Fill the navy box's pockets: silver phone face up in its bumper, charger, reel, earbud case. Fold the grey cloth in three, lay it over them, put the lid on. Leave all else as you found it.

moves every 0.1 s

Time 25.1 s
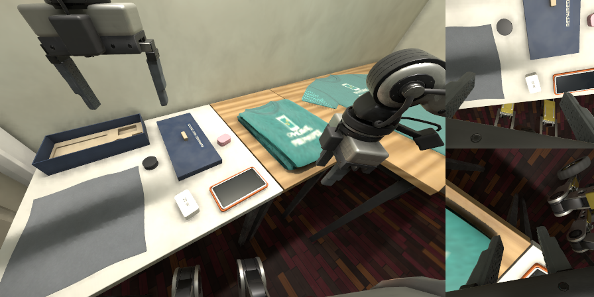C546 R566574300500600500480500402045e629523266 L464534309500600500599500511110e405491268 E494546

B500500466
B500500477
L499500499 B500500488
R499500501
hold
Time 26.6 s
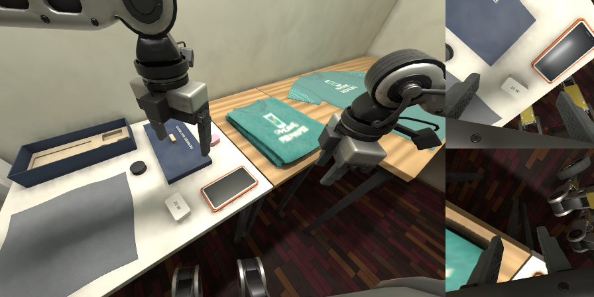C546 R566574300501600500480500402045e629523267 L487557304499600500589501454096e417497282 E494546

L534533492500525499500
L534532492500525500500
L532530493500523500500
L529528494500521499497
L521521496500516499500
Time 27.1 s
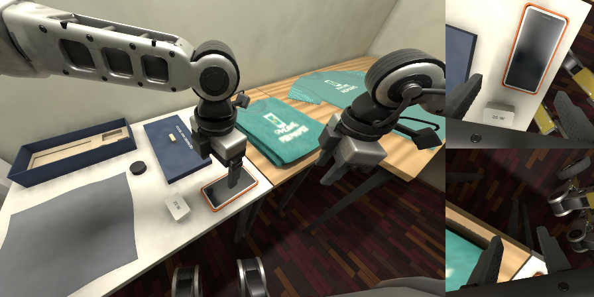C546 R566574300501600500480500402045e629523267 L504573300500600500561500420093e432505292 E494546

L513513497500510499500
L507506498
L502502500501501500500
hold
L500499500500500500500
L501501500
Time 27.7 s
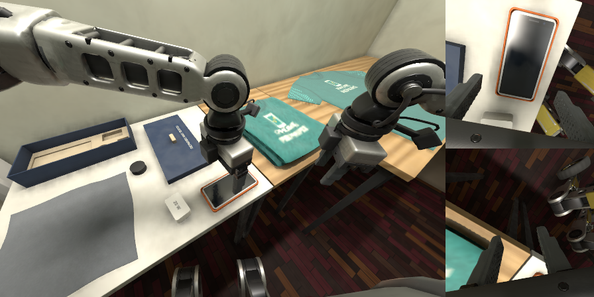C546 R566574300500600500480500402045e629523267 L507576299500600500555500417093e436507294 E494546

L504511502
L508522504e511510505
L510529505e513513506
L508532504e512517506
L504528502e508514504
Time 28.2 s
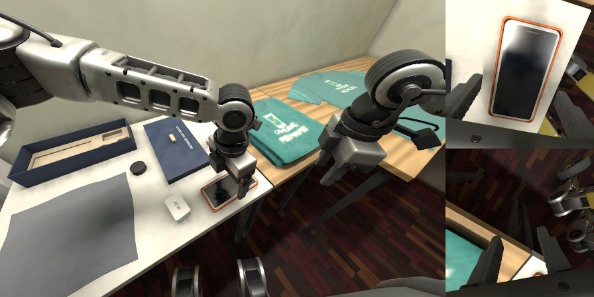C546 R566574300500600500480500402045e629523267 L510588301500600500556500417093e441514296 E494546

L501520500
L500509500
hold
L500500500
L500500500499500500460
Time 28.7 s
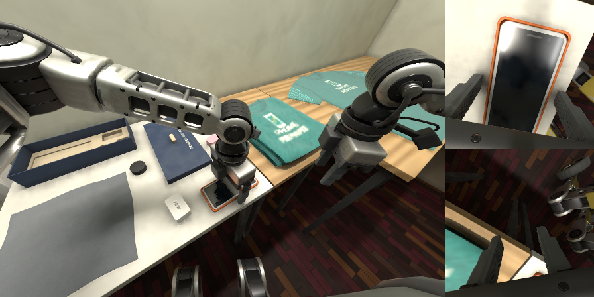C546 R566574300500600500480500402045e629523267 L511593301500600500556500417093e442516297 E494546

L500500500499500500460
L500500500500500500460
L500500500500500500490
L500500500500500500490
L500500500500500500490
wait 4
L500488500
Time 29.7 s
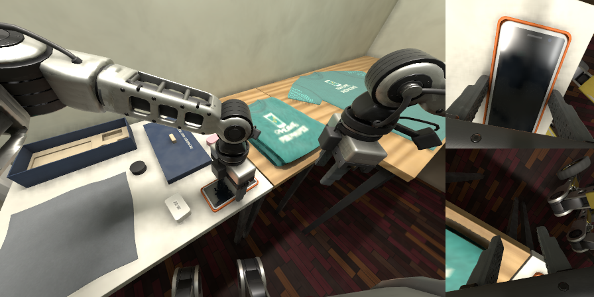C546 R566574300500600500480500402045e629523267 L511593301500600500556500417076e442516297 E494546

L500474500
L498463501
L492460502
L475469505e474483490
L459483508e460489487
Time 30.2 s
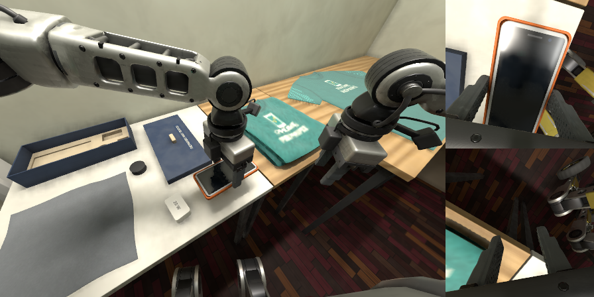C546 R566574300500600500480500402045e629523267 L506576302500600500556500417076e435508294 E494546

L450494509e454498485
L447499510e453504483
L447500510e455506480
L447500510500501500500e459505477
L447501510e461505474
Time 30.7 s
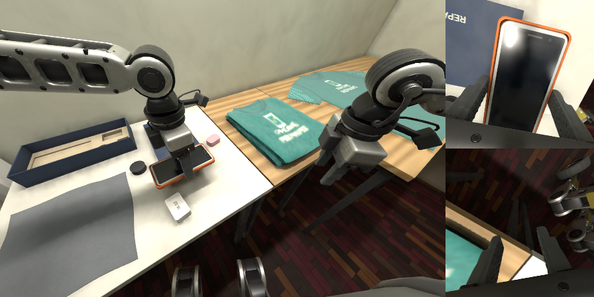C546 R566574300500600500480500402045e629523266 L480575307501600499555499417076e410509283 E494546

L447500510e464506473
L447500510e467507472
L446500510500500501500e471508472
L447500510e475507472
L447500510
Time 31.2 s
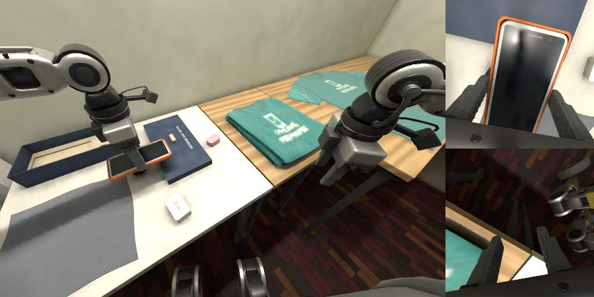C546 R566574300500600500480500402045e629523266 L447575313500600499554499416076e392513267 E494546

L447500510
L447500510500501500500
L447500511
L448500511
L450500509e493502486
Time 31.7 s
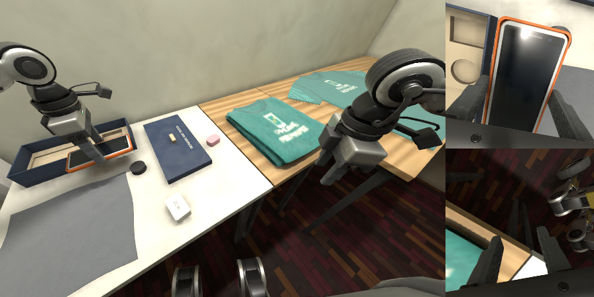C546 R566574300500600500480500402045e629523266 L421575318501600499554499416076e384518255 E494546

L454500508
L465499507
L477500505
L489499503
L497499501
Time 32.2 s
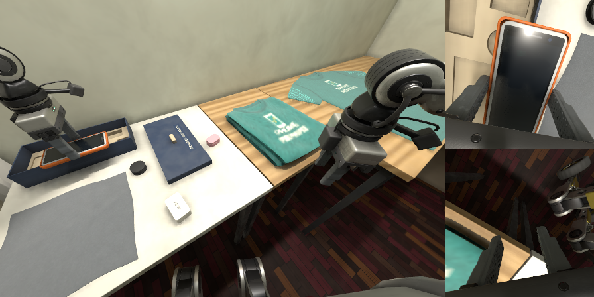C546 R566574300500600500480500402045e629523266 L401576321501600499554499416076e383519252 E494546

hold
hold
L500500500
L498500500
L488500502501501501500
L475500505502501502500
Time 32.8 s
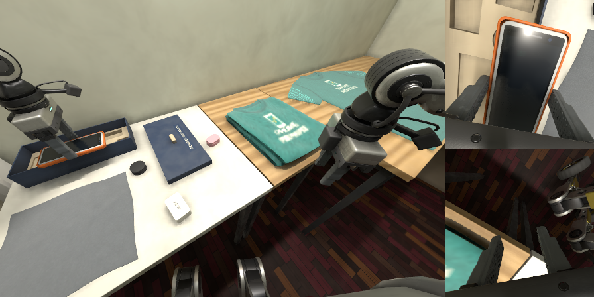C546 R566574300500600500480500402045e629523266 L397576322499600500553501415076e382520252 E494546

L461500508502500503500
L453502509502501504500
L457507508502501504500e500502500
L466514507502500503500e501502502
L481519504e501503502
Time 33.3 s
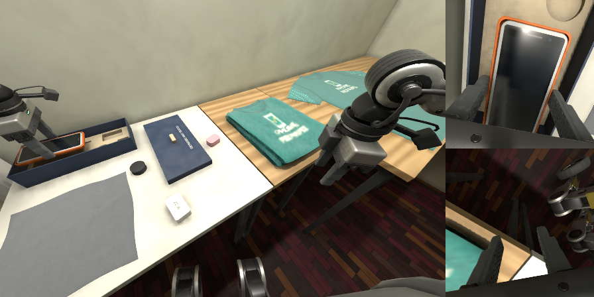C546 R566574300500600500480500402045e629523267 L377580326494600503552506415076e382521252 E494546

L495521501
L500517500
L501511500
L503504500
L505501499
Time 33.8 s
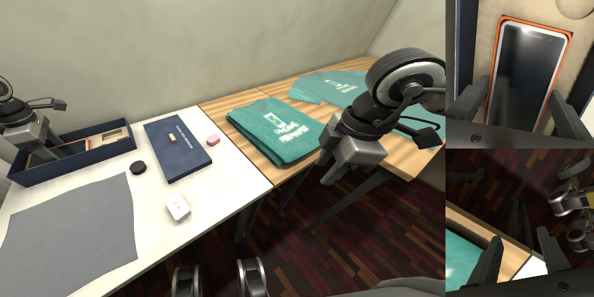C546 R566574300500600500480500402045e629523266 L377587326494600504552506415076e382523253 E494546

L504501498499500497500
L502503499497501495500
L501504500497501496500
L501503500499500498500
L501501500500500499500
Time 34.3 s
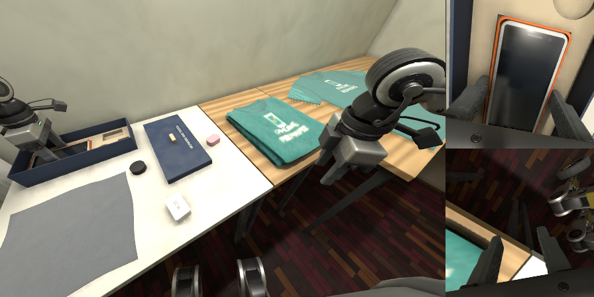C546 R566574300500600500480500402045e629523266 L377589326499600501552501415076e383524254 E494546

hold
hold
L500501500500500500510
L500501500500500500507
hold
hold
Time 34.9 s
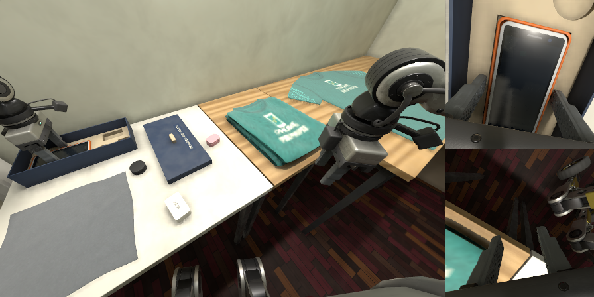C546 R566574300500600500480500402045e629523267 L377589326499600500552501415083e383524254 E494546

L500494500
L500482500
L502471499
L505463498
L516468494500499500500
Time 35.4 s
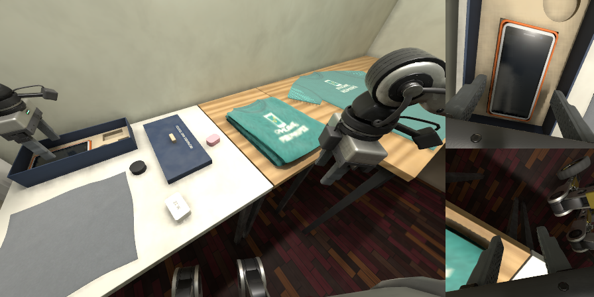C546 R566574300500600500480500402045e629523267 L378578325499600501552501415083e383521253 E494546

L532483487e496493488
L543495481499498500500e495497486
L547500480499497499500e496498488
L548502480
L549502480500498499500
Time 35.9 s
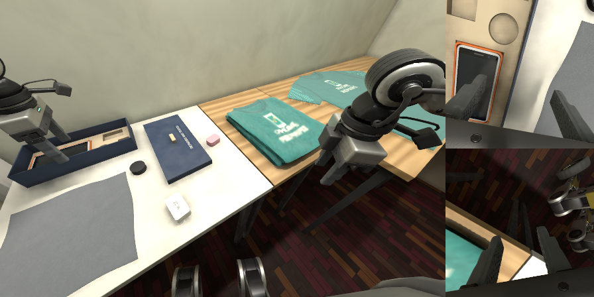C546 R566574300500600500480500402045e629523267 L401574316499600500555501416083e381519247 E494546

L549502480500498500500
L549502480500498500500
L549502480499498499500
L548502479499498499500
L548502480500498499497e507490514
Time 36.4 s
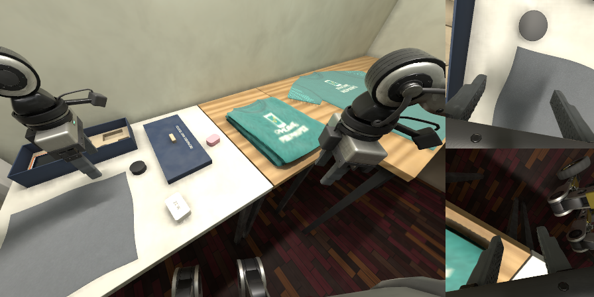C546 R566574300501600500480500402045e629523267 L427574305499600501558501419083e382518249 E494546

L549502480500498499497e510489519
L549502480499497499500e513491524
L548502480e516491527
L548501480500498499500e520488529
L548501480500498499500
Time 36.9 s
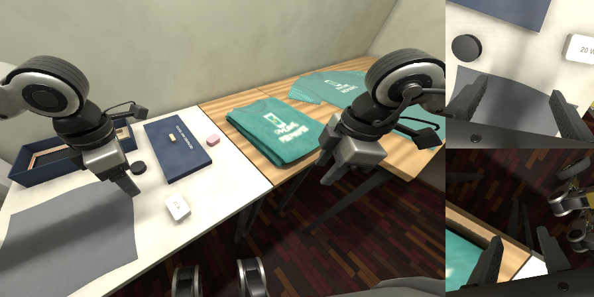C546 R566574300501600500480500402045e629523267 L454575294499600501562501421080e390512263 E494546

L547502481500498500500
L544502482499498500500
L537501485499498499500
L526501489
L515501493
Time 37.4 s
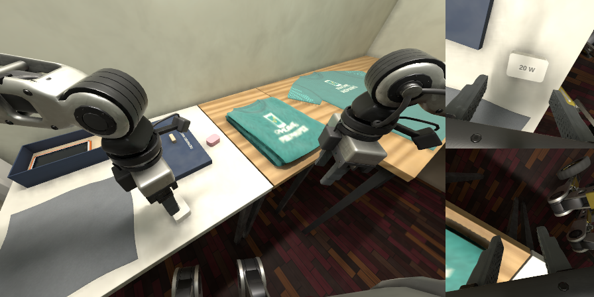C546 R566574300501600500480500402045e629523267 L475576286499600500564501424080e405508279 E494546

hold
hold
hold
hold
L502509502
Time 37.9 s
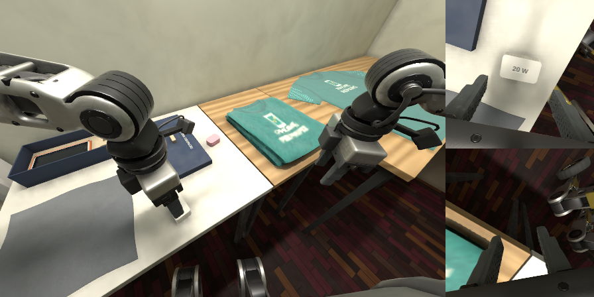C546 R566574300500600500480500402045e629523267 L477576285500600500564500423080e406508280 E494546

L504520504501499500500
L503526504e506510508
L502526503e505511507
L501522501e503511506
L500516501e501509504
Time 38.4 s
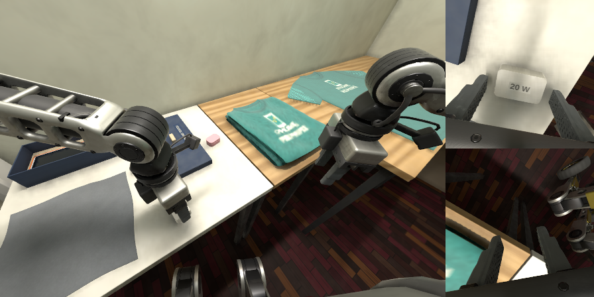C546 R566574300500600500480500402045e629523266 L478589286500600500565501424080e409513284 E494546

L500509500e501504502
hold
hold
L500499500500500500460
L500500500500500500460
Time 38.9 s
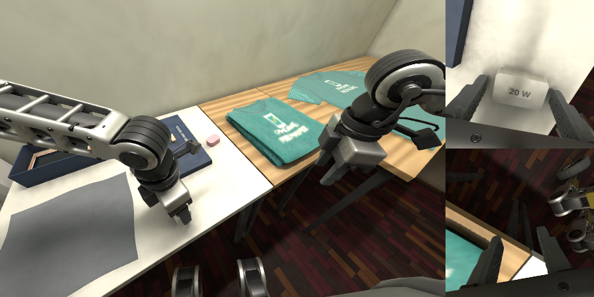C546 R566574300500600500480500402045e629523267 L478591286500600501565501424069e409514284 E494546

L500500500500500500460
L500500500499500500490
L500500500500500500490
L500500500500500500490
hold
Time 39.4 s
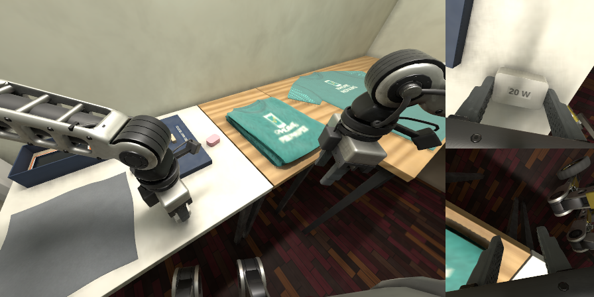C546 R566574300500600500480500402045e629523267 L478591286500600500565501424063e409515284 E494546

hold
hold
hold
L500488500
L500474501
L498464502500499500500
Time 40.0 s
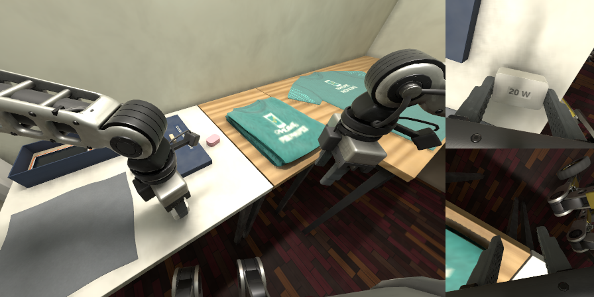C546 R566574300500600500480500402045e629523267 L478583287500600500565500424063e408512283 E494546

L494461505500496500500
L482470516500489500500
L469484528500483500500
L461494534500480500500e475503477
L460499536500478500500e479505480
